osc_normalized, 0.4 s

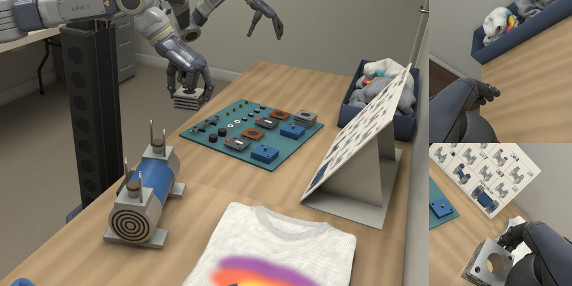R 447 -375 1037, 0 0 -100, 99 15 0, 53, tips 16 12 125, 23 80 125, 6 80 125, -10 43 56, -22 42 51. L 374 447 975, 0 0 -100, -97 -26 0, 96, tips 15 12 123, 21 -106 124, 4 -106 125, -13 -107 122, -28 -104 102. Base. Camera 847 -1200 1425, -32 81 -49, 92 40 5

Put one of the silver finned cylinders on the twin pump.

[-0.225, -0.397, -0.085, -0.002, 0.001, 0.123, 0.22, 0.000, 0.000, 0.000, 0.000, 0.000, 0.000, 0.000, 0.000, 0.000, 0.000, 0.000, 0.000, 0.000, 0.000, 0.000, 0.000, -0.004, 0.002, 0.000, 0.000, 0.000, -1.00, 0.000, 0.000, 0.000, 0.000, 0.000, 0.000, 0.000, 0.000, 0.000, 0.000, 0.000, 0.000, 0.000, 0.000, 0.000, 0.000, 0.000, 0.000]
